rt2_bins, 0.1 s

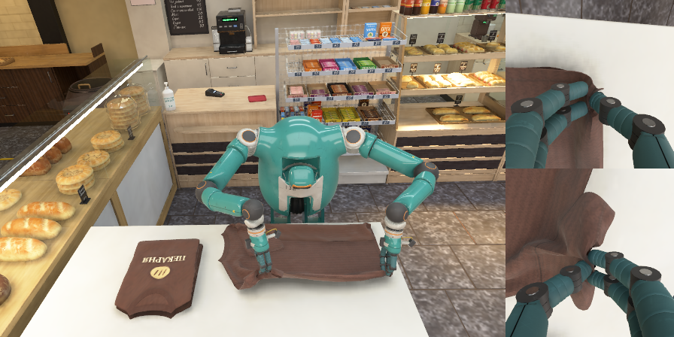R 559 -163 974, 20 11 -97, 87 43 23, 0, tips 0 -6 146, 12 6 148, -12 4 147. L 504 295 895, 28 -6 -96, 96 2 27, 0, tips 0 7 147, 12 -10 147, -12 -8 147. Base. Camera 1369 -116 1910, -84 -6 -54, -4 100 -5

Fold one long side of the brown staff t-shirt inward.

0 120 127 132 131 122 126 255 128 128 128 128 128 128 128 128 128 125 128 130 128 122 128 255 128 128 128 128 128 128 128 128 128 128 128 128
